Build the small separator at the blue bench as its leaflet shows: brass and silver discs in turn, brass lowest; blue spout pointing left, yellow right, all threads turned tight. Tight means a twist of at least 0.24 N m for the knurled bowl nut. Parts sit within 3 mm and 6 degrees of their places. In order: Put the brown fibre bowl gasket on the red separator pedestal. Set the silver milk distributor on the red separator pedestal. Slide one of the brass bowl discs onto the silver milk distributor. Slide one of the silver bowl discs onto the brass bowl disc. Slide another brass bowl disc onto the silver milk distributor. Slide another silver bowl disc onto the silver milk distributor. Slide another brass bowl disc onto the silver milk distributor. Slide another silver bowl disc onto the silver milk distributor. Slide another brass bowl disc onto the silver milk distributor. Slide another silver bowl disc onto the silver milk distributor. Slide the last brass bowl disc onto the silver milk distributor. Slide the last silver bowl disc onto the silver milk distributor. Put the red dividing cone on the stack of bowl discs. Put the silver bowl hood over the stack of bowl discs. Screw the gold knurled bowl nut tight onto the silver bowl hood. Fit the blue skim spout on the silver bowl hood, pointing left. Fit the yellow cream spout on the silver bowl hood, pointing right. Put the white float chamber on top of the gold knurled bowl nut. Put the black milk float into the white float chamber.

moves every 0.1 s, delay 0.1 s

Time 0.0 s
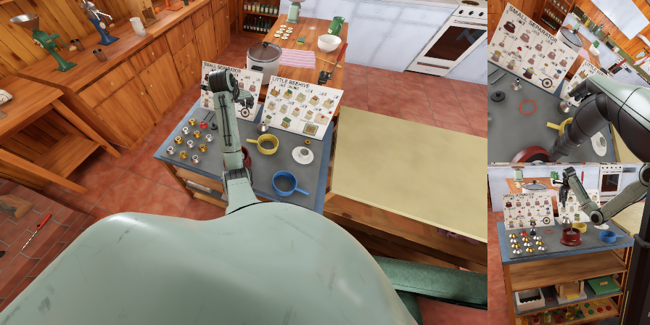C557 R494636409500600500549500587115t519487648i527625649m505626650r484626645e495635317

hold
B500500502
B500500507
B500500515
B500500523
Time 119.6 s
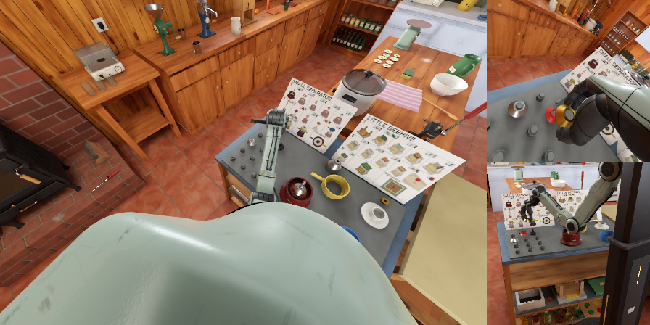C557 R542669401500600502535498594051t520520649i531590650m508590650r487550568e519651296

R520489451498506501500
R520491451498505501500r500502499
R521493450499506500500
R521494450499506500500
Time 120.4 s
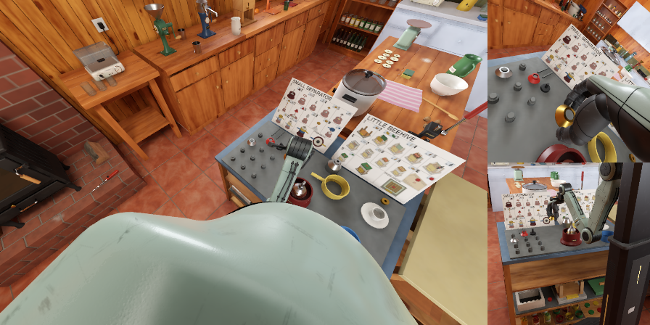C557 R560663357500600502551499586051t520520649i531590650m508590650r487552567e519661269

R521499450498506500500
R519500453498506500500
R517500459499505500500
R514500467499504500500
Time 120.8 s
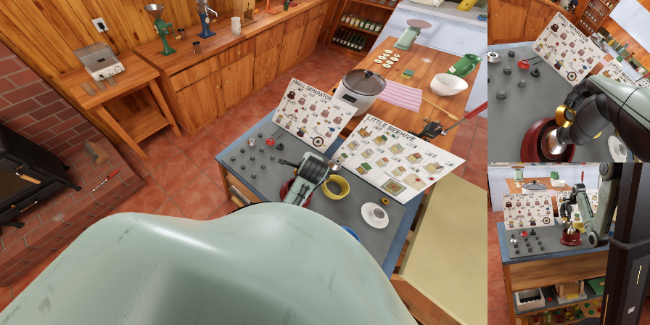C557 R568662337500600501558499582051t520520649i531590650m508590650r487552567e517663258

R509500478
R504501490499501499500
hold
hold
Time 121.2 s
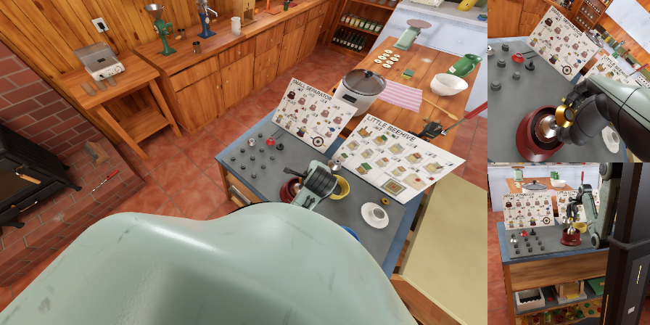C557 R571662331500600501559499580051t520520649i531590650m508590650r487552567e515663255

hold
R501512500499500501500
R501525501
R500534501
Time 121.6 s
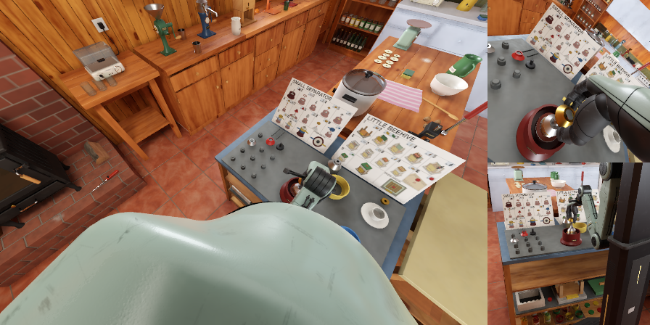C557 R571668331499600499559501580051t520520649i531590650m508590650r487552567e514663253

R500536500
R500532499
R500523499
R500512500
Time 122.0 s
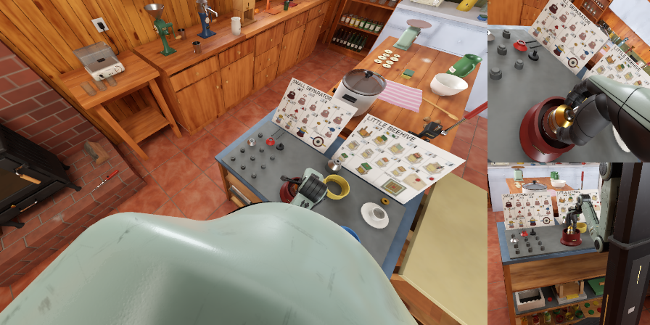C557 R571681331499600499559501580051t520520649i531590650m508590650r487552567e508664247

R500504500
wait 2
Rt500505500i500498500m500498500
Rt500499500i500499500m500499500
Ri500501500m500501500
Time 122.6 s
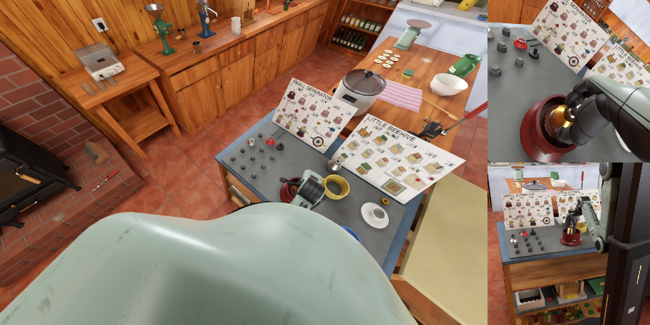C557 R571682331499600500559501580051t520520649i531591650m508590650r487552567e508664246

hold
Rt500499500i500502500m500502500
hold
Rt500495500i500505500m500505500r500500501
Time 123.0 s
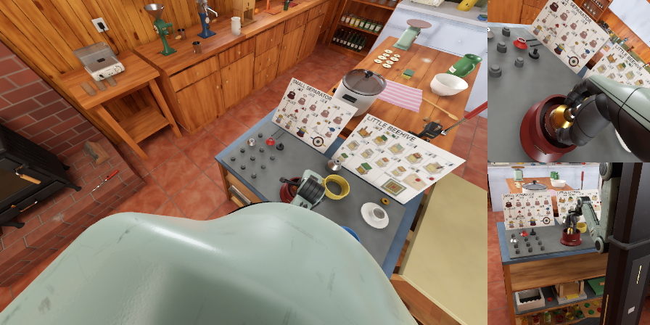C557 R571682331499600500559501580055t519518649i531592650m508591650r487552567e508664246

Rt500493500i500508500m500509500r500498505
Rt500495500r500498506
Rr500499506
Rr500499507
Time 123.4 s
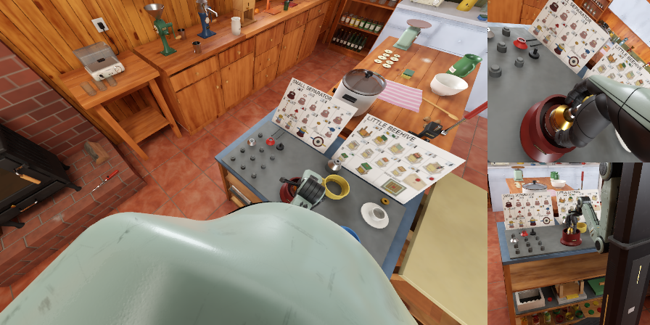C557 R571682331499600500559501580068t519512649i531600650m508600650r487550572e507664246

Rr500499506
Rr500498505
hold
R500493500
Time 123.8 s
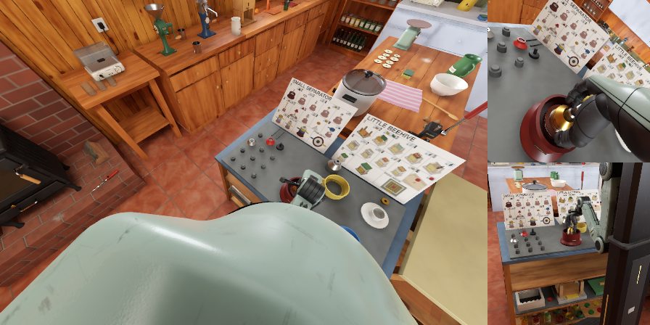C557 R571682331499600500559501580069t519512649i531600650m508600650r487549579e508664246

R500481500
R497469505
R492461513499498500500
R485462524499496500500
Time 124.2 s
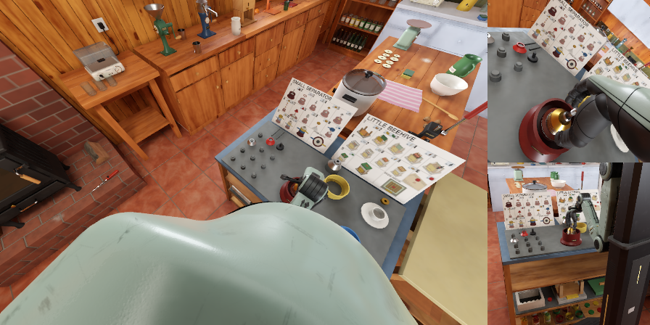C557 R570672333500600500559500581069t519512649i531600650m508600650r487548579e513663253

R477472535500494500500
R472484543500493501500
R471492545500493501500
R471496546500493501500
